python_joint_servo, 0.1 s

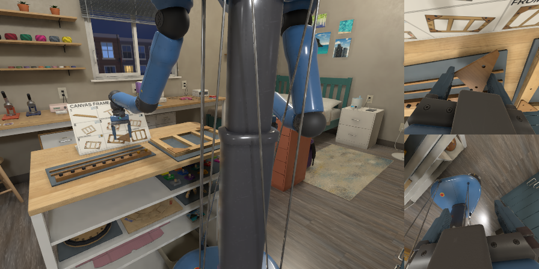R joints -4 -32 138 0 -107 4, 235 -205 115, 0 0 -100, 0 -100 0, 94. L joints 38 29 66 -1 -103 -24, 469 530 86, -12 -7 -99, 25 -97 4, 71. Torso joints 747. Base. Camera -722 209 472, 94 -11 -31, -11 -99 -1
right.servo_j([-0.069, -0.555, 2.413, -0.001, -1.860, 0.072])
right.gripper.move(0.094)
left.servo_j([0.669, 0.513, 1.155, -0.022, -1.803, -0.425])
left.gripper.move(0.071)
torso.move(0.747)
base.move(0.000, 0.000, 0.000)

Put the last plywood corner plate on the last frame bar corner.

right.servo_j([-0.068, -0.555, 2.413, 0.000, -1.860, 0.071])
left.servo_j([0.531, 0.597, 1.014, -0.062, -1.756, -0.497])
left.gripper.move(0.061)
